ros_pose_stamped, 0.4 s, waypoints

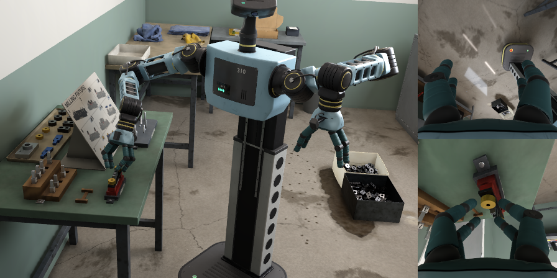R 502 -213 79, 46 14 -87, -30 95 0, 35, tips 19 -25 131, 19 26 131, -19 21 131, -19 -21 131. L 329 472 318, 0 0 -100, 0 -100 0, 112, tips 19 66 131, 19 -66 131, -19 -66 131, -19 66 131. Base. Camera 1428 949 867, -71 -57 -41, -64 76 5
right_pose: {position: {x: 0.5021, y: -0.2125, z: 0.0791}, orientation: {x: -0.147, y: 0.957, z: 0.036, w: 0.247}}
right_gripper: {position: 0.0347}
right_thumb: {thumb_x: 0.0189, thumb_y: -0.0250, thumb_z: 0.1310}
right_index: {index_x: 0.0186, index_y: 0.0259, index_z: 0.1310}
right_middle: {middle_x: -0.0186, middle_y: 0.0206, middle_z: 0.1308}
right_ring: {ring_x: -0.0186, ring_y: -0.0207, ring_z: 0.1308}
left_pose: {position: {x: 0.3290, y: 0.4725, z: 0.3179}, orientation: {x: 1.000, y: 0.000, z: -0.001, w: 0.000}}
left_gripper: {position: 0.1117}
left_thumb: {thumb_x: 0.0186, thumb_y: 0.0661, thumb_z: 0.1310}
left_index: {index_x: 0.0186, index_y: -0.0662, index_z: 0.1310}
left_middle: {middle_x: -0.0186, middle_y: -0.0662, middle_z: 0.1310}
left_ring: {ring_x: -0.0186, ring_y: 0.0661, ring_z: 0.1310}
base: {forward: 0.0000, left: 0.0000, turn_left: 0.000}

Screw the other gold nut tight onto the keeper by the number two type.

right_pose: {position: {x: 0.4954, y: -0.2098, z: 0.1264}, orientation: {x: -0.147, y: 0.957, z: 0.036, w: 0.247}}
right_gripper: {position: 0.0292}
right_thumb: {thumb_x: 0.0183, thumb_y: -0.0230, thumb_z: 0.1314}
right_index: {index_x: 0.0186, index_y: 0.0233, index_z: 0.1316}
right_middle: {middle_x: -0.0186, middle_y: 0.0229, middle_z: 0.1308}
right_ring: {ring_x: -0.0186, ring_y: -0.0227, ring_z: 0.1313}
left_pose: {position: {x: 0.3291, y: 0.4725, z: 0.3178}, orientation: {x: 1.000, y: 0.000, z: -0.001, w: 0.000}}
base: {forward: -0.0001, left: 0.0000, turn_left: 0.000}
